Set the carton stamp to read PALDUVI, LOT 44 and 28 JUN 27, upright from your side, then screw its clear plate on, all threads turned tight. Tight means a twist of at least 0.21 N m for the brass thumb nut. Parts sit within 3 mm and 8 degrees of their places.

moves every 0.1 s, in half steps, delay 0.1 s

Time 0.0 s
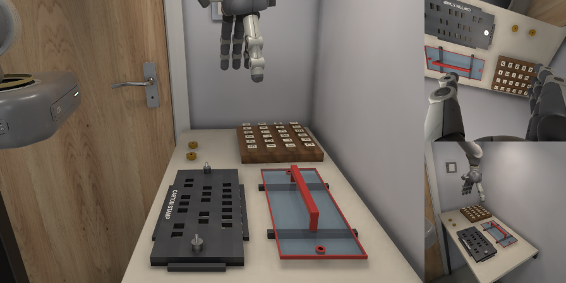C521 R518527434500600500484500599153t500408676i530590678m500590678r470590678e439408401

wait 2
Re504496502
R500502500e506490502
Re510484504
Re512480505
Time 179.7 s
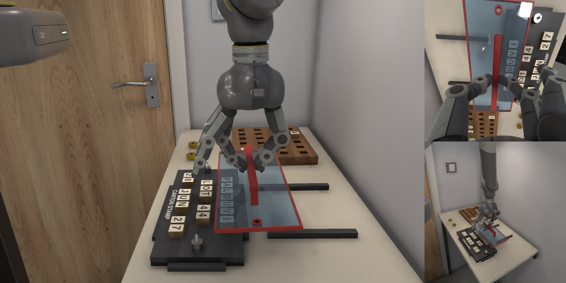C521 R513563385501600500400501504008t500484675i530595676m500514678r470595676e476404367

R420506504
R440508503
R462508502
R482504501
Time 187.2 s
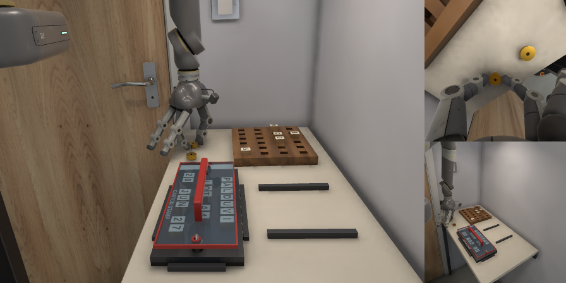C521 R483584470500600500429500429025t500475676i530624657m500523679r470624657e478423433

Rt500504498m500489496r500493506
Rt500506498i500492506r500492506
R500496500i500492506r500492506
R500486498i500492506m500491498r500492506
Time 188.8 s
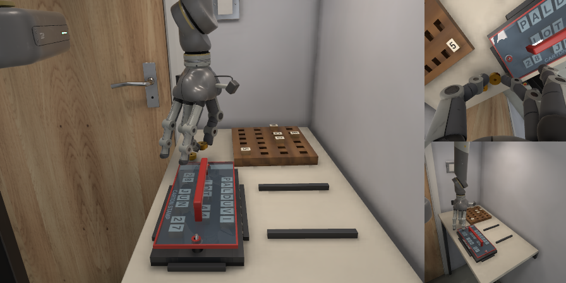C521 R492570429500600500440500420024t500475676i530596676m500522678r470595676e480407400

R510506458
R505504480498500500500
hold
R500500500
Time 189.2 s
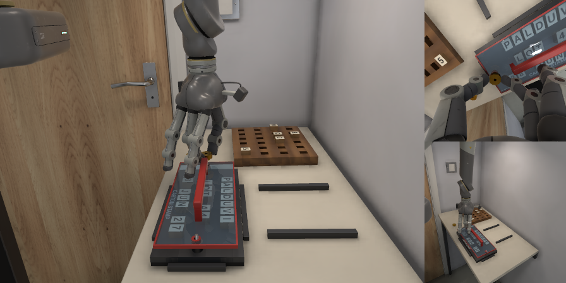C521 R494571419500600500442500418024t500475676i530596676m500522678r470594676e481407394

R500500500
R500500500
hold
hold
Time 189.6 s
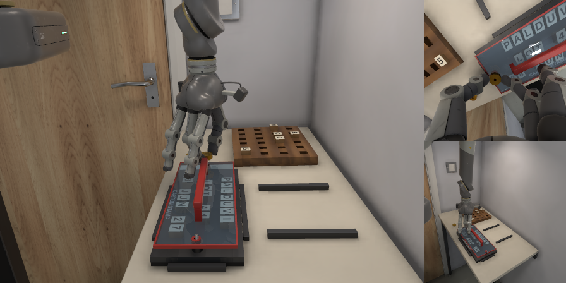C521 R494571419500600500442500419024t500475676i530596676m500522678r470594676e481407394

R502502502
R502506502e501504512
R502508502
R500508502
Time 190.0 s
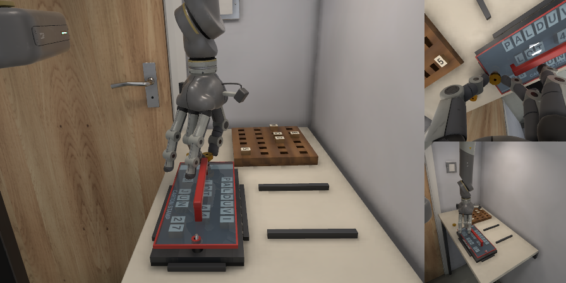C521 R495572419500600500442500419024t500475676i530596676m500522678r470594676e481408395

R498508498
R498506498
hold
hold
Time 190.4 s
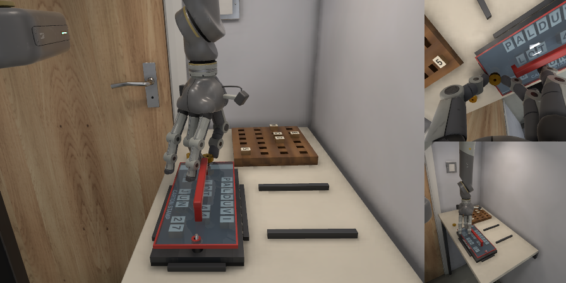C521 R495573419500600500442500419023t500475676i530596676m500521678r470594676e482408397

R498504498
hold
R498506498
hold
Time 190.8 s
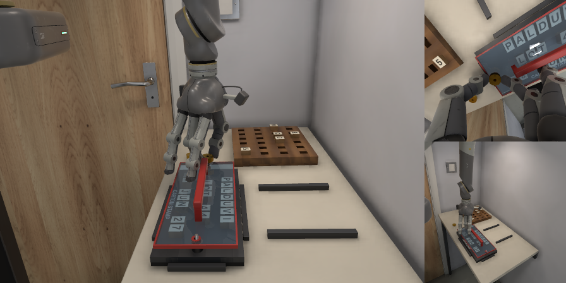C521 R495573419500600500442500419023t500475676i530596676m500521678r470594676e482408397

R498504498
hold
R498504500500506500500
R500502502500538500500m500494498r500501500
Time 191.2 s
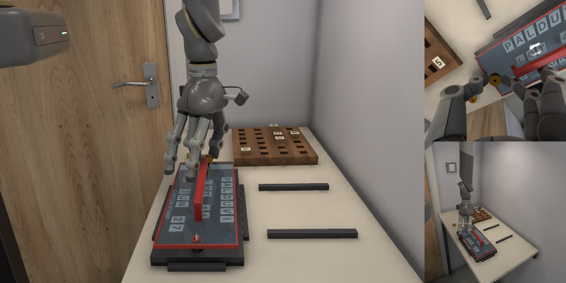C521 R495573419500600500442500419023t500475676i530596676m500521678r470594676e482409397

R498500504500574500500i500500499m500493497
R498500506500596500500m500492497
R498500506500608500500
R500500506500612500500i500499500r500499500
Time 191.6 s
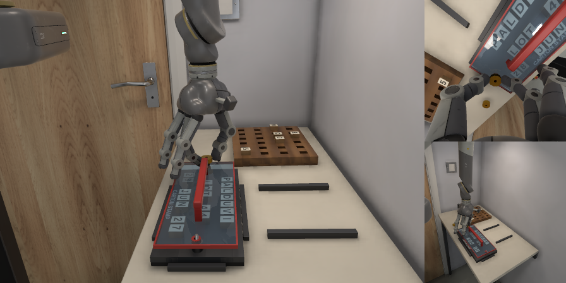C521 R495574419500600500410500456023t500476675i530595676m500522678r470596676e481408402

R500500506500612500500
R502498506500612498500
R504498506500610498500
R504500506502592498500
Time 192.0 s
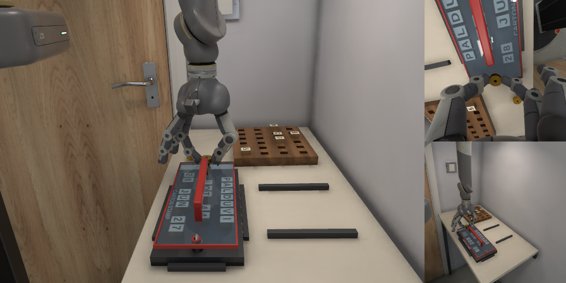C521 R494574419500600499408500540023t500476675i530594676m500522678r470594676e479408408

R506500506502568500500
R506498504500536500500
hold
hold
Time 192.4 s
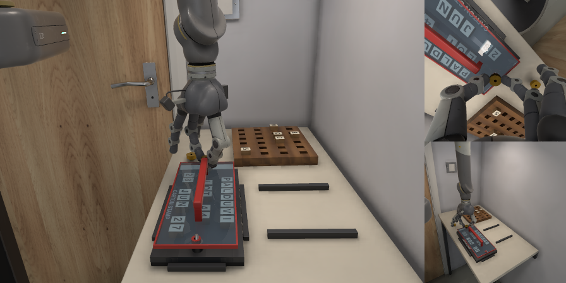C521 R494574419499600500441500580023t500476676i530594676m500522678r470594676e478408410

R506500504t500504499m500494498
R506502504502490498500t500501500m500498500
R506502504502448500500t500499500m500501500
R504502502500406500500t500498500m500502500
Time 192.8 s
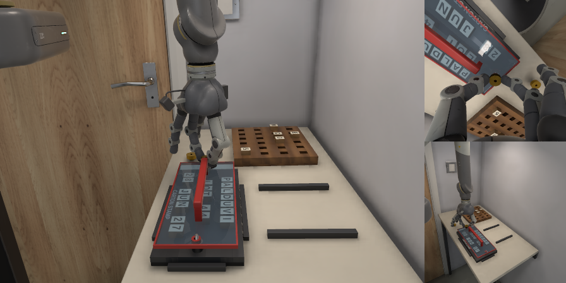C521 R494574419500600500434500575024t500475676i530594676m500522678r470594676e479408409

R502502500500388500500t500498500m500503500
R500500500500386500500m500501500e507500486
R500498498500384500500i500502499m500501500r500502499
R500500500500384500500t500504500i500530481m500496500r500530481
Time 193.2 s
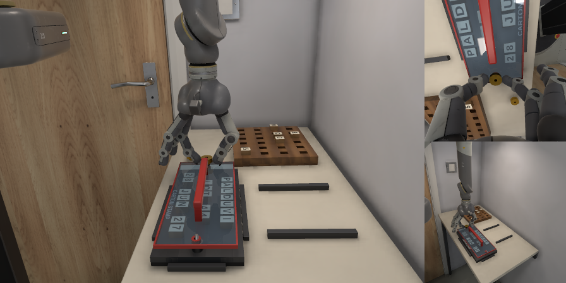C521 R495574420500600500401500511028t500474676i530594676m500525678r470594676e480408406

R500500500500386500500t500505500i500530481m500495500
R500500498502398500500t500505500m500495500
R500500498502456500500t500502499m500496498
R500500500500522500500t500507497i500498502m500489496r500498502
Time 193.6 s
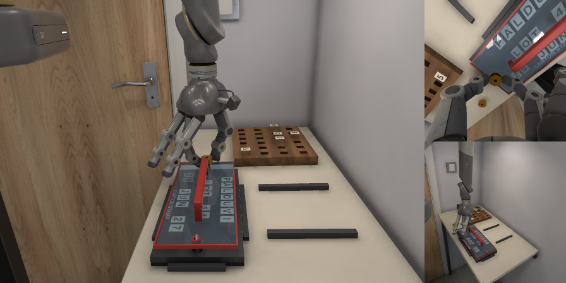C521 R495574419500600500427500431024t500476676i530622659m500523679r470622659e482409399

R500500502500574500500t500512495i500493506m500482493r500493506
R500500502500604500500t500513495m500481492
R500498500500614500500t500513495i500492506m500480492r500492506
R500498502500616500500i500492506r500492506
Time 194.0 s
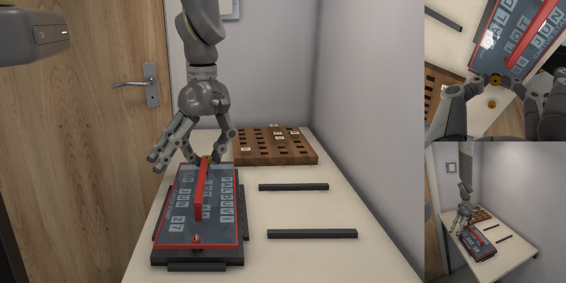C521 R495574419500600500404500471021t500477675i530618662m500521678r470618662e481409403

R500498502500614500500i500492506r500492506
R502498502500612500500t500510497i500495503m500485495r500495503
R502498502500594500500t500503499i500501499m500495498r500501499
R502498502500564500500t500499500i500505496m500501500r500505496
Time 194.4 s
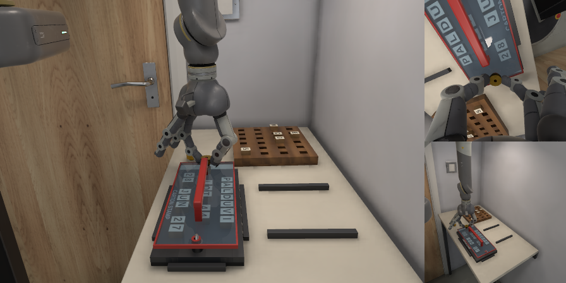C521 R494574419500600500417500556021t500477675i530610668m500521678r470610669e480408408

R502498502500490500500t500498500m500502500
R502498500500418500500t500498500m500502500
R500500500500388500500
R498500498500382500500e502502490
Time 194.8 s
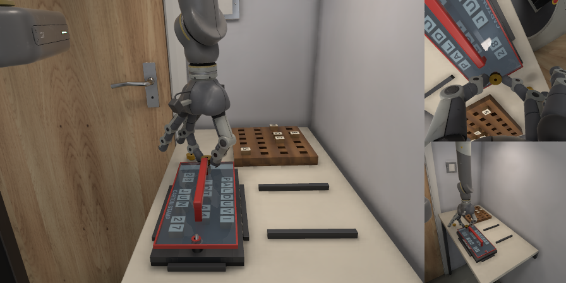C521 R495574420500600500416500554026t500475676i530614665m500524678r470614665e479408408

R498500500500382500500
R500500500500380498500t500504500i500510492m500496500r500510492
R500500498500384500500m500495500
R500500498500396500500t500504500m500501500
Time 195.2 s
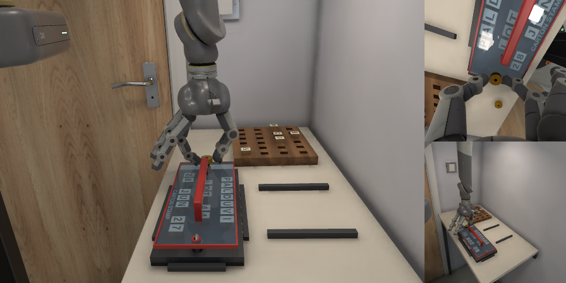C521 R495574420500600500406500467027t500475676i530617663m500524678r470617664e480408404

R500500498500454500500t500503499i500502498m500495498r500502498
R498500502500522500500t500507497i500495504m500488495r500496503
R498500502500574500500t500512495i500493506m500481493r500493506
R498500502500604500500t500512495i500492506m500481493r500492506
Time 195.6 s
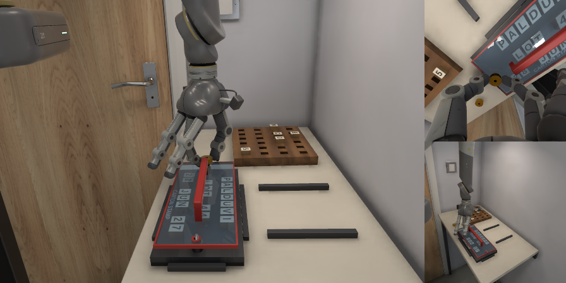C521 R495574419500600500424500436023t500476676i530623658m500522677r470623658e482409401

R500498502500616500500t500512495i500492506m500481493r500492506
R500498502500618500500t500512496i500492506r500492506
R500498502500616500500i500492505r500492505
R502498502500612500500t500509497i500495503m500486495r500495503
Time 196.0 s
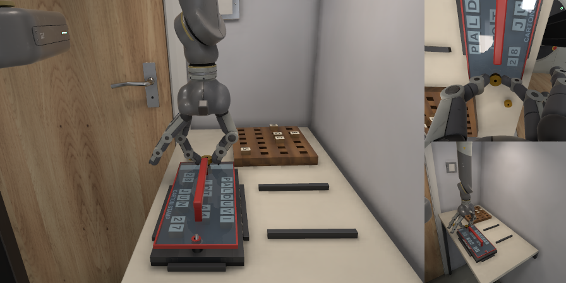C521 R494574419500600500403500526021t500477675i530612666m500521677r470612667e479408408

R502498502500596500500t500503499i500501499m500495499r500501499
R502498502500564498500t500499500i500506496m500501500r500506496
R502498502500490498500t500498500m500502500
R502498502500418500500
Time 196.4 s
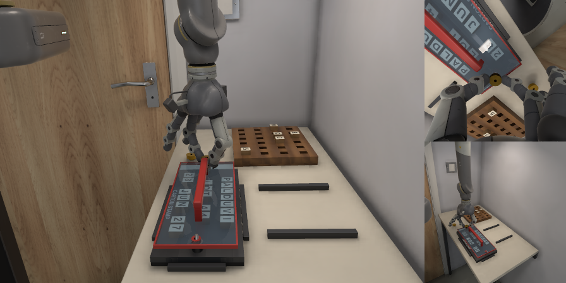C521 R494574419500600500434500575023t500476675i530611667m500522678r470611667e479408410

R502500500500388500500
R500500498500384500500
R500500498500386500500
R500500500500386500500t500503500i500511492m500501500r500511492e509504474
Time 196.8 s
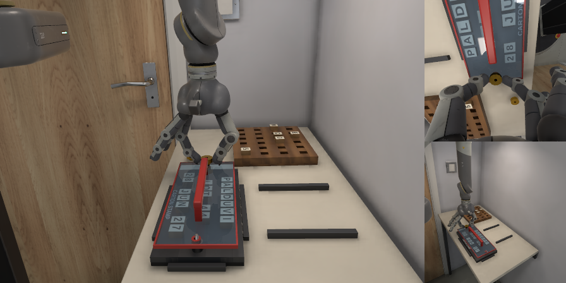C521 R495574419500600500401500511027t500475675i530614665m500524678r470614665e480408406

R500500500500384500500t500504500
R500500500500396500500t500499500
R500500498500456500500t500504499i500499500m500493498r500500499
R500500500500522500500t500508497i500495504m500485495r500496503
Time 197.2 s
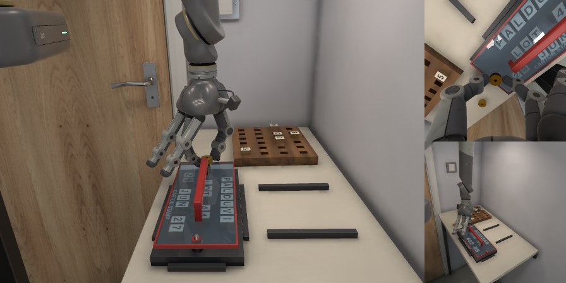C521 R495574419500600500430500429026t500475676i530625657m500525678r470623658e482409399

R498500502500574500500t500512495i500493506m500480493r500493506
R500500502500604500500i500492506m500483494r500493506
R500498502500614500500t500512496i500492506m500482494r500494504
R500498502500616500500i500492506r500495504
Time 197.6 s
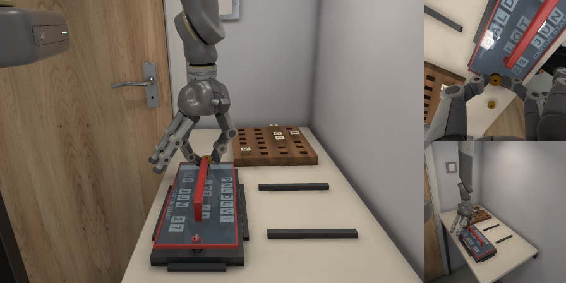C521 R495574419500600500405500470021t500477675i530618663m500521677r470615666e481409403

R500498502500616500500i500492505r500495503
R502498502500612500500t500509497i500495503m500487495
R502498502500594500500t500503499i500501499m500495499r500499500
R502498502500572500500t500499500i500506496m500501500r500503498
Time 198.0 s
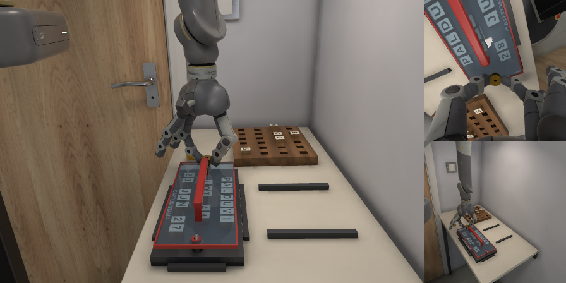C521 R494574419500600500417500556021t500477675i530608669m500521677r470608670e479408408

R502500502500540500500t500498500m500502500
hold
hold
hold
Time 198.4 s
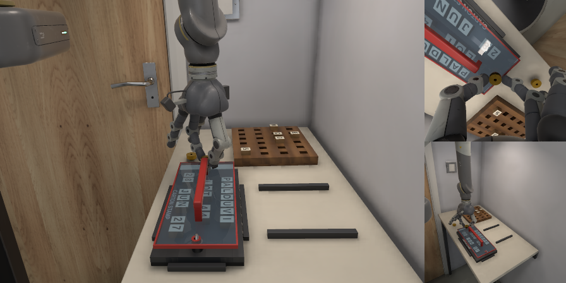C521 R495574420500600500441500581026t500475675i530613666m500523677r470611668e479408409

R500500500500450500500
R500500498500400500500
R498500498500386500500m500499500e502500490
R498500498500386498500
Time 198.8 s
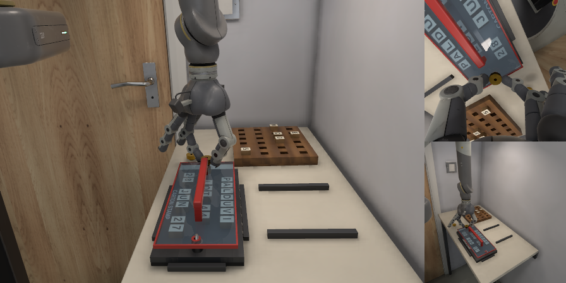C521 R495574420500600500415500553026t500475675i530614665m500524677r470611668e480408407

R500498500500386498500
R500498500500386500500t500503501i500511491m500498501r500514489
R502500498500386500500t500504501m500497501
R500500498500396500500t500502499i500508493m500497499r500510491
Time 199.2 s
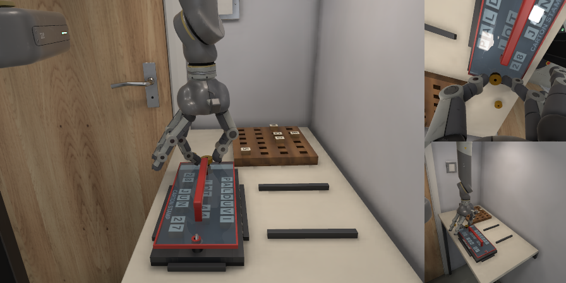C521 R495574419500600500410500456026t500475676i530619662m500524678r470618663e481409401

R498500502500454500500t500506497i500498502m500489496r500501499
R498500502500522500500t500511495i500493505m500483493r500494505
R500500502500574500500t500512495i500492506m500482493r500492506
R500498500500604500500t500513496i500492506m500481493r500492506
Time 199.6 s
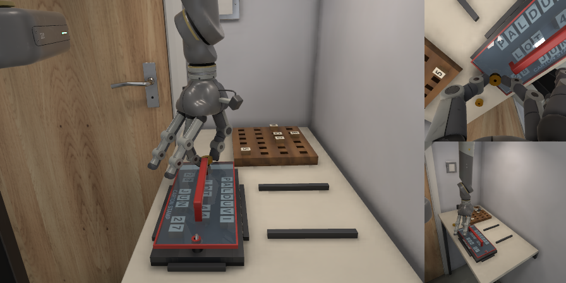C521 R495574419500600500419500442021t500477675i530619662m500521677r470620661e481409402

R500498502500614500500i500492505r500492506
R500498502500616500500i500492505r500492505
R500498502500616500500i500492505r500492505
R502498502500612500500t500509497m500486495r500495503
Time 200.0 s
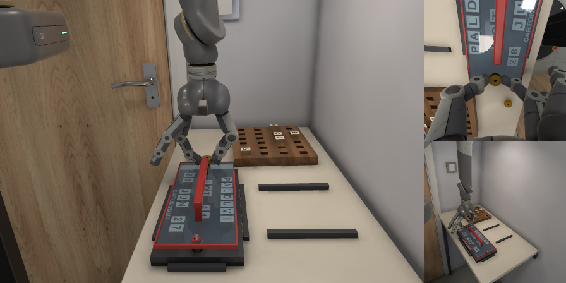C521 R494574419500600500401500515021t500477675i530610667m500521677r470612667e480408406

R502498502500594500500t500503499i500501499m500495499r500502499
R502498502500564500500t500499500i500505497m500501500r500506497
R502498502500490500500t500498500m500502500r500505497
R502500500500418500500t500498500
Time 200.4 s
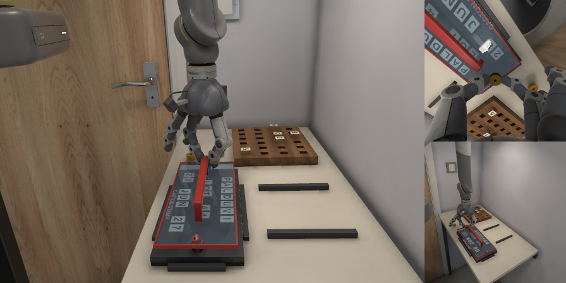C521 R494574419500600500435500576023t500476676i530608668m500522678r470610668e479408409

R500500498500388500500
R500500498500384500500m500501500e505500486
R500500500500384500500m500500499
R500500500500386500500t500504500i500514490m500497500r500512490
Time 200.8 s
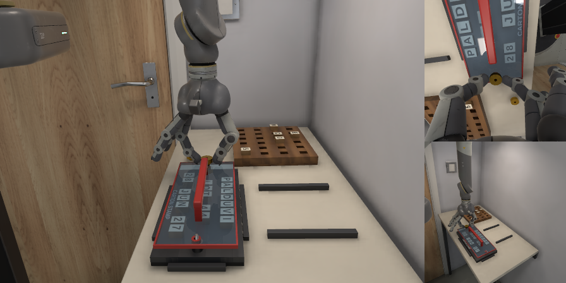C521 R495574419500600500401500511027t500474676i530611667m500524678r470612667e480408406

R500500498502386500500t500505500m500496500
R500500498502396500500m500501501
R500500500500454500500t500503499i500501499m500494498r500503498
R498500502500522500500t500508496i500496503m500487495r500496504
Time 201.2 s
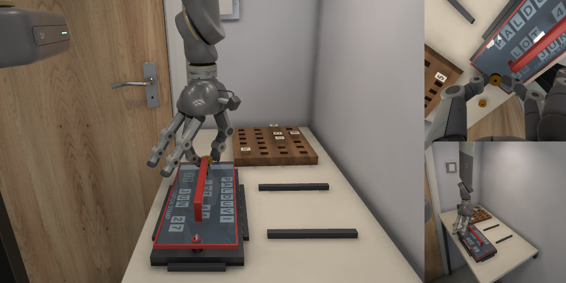C521 R495574419500600500427500431024t500476676i530624658m500523678r470623658e482409398

R498500500500574500500t500512495i500492507m500481493r500493506
R498500500500604500500i500492506r500493506
R498498502500614500500t500513495i500492506m500482493r500492506
R500498502500616500500i500492506r500492506
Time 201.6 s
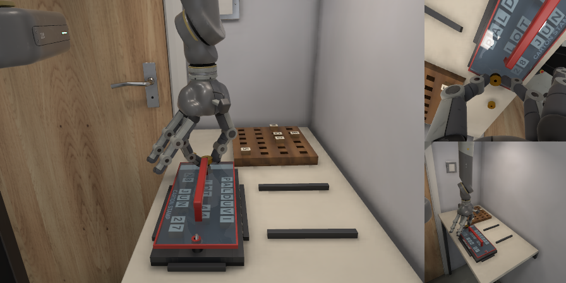C521 R495574419500600500405500470021t500477675i530618663m500521677r470618662e481409402

R500498502500616500500i500492505r500492506
R500498502500612500500t500510497i500495503m500486496r500495503
R502498502500594500500t500503499i500501499m500495499r500501499
R502498502500564500500t500499500i500506496m500501500r500505496
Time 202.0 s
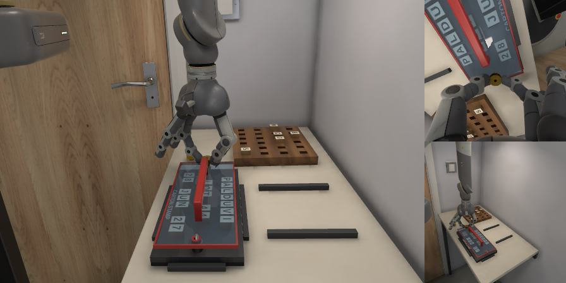C521 R494574419500600500422500563021t500477675i530608670m500521677r470609669e479408409

R502498502500490500500t500498500m500502500
R502498502500418500500t500498500
R500500500500388500500
R500500498500384500500e507502486
